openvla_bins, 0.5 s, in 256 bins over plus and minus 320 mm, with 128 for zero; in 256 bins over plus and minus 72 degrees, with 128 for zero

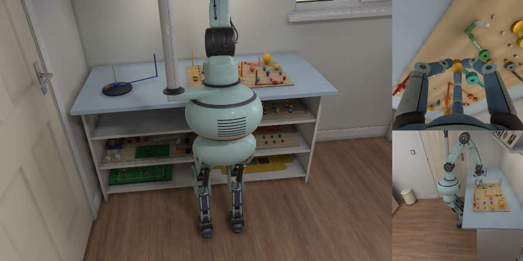R 145 -341 1742, 5 84 54, -32 -50 80, 20, tips 0 -18 145, 15 8 146, -16 10 146. Base. Camera 1536, -5 -84 -54

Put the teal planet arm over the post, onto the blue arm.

85 114 117 129 141 135 34 128 128 128 128 128 128 128 128 128 128 128 128
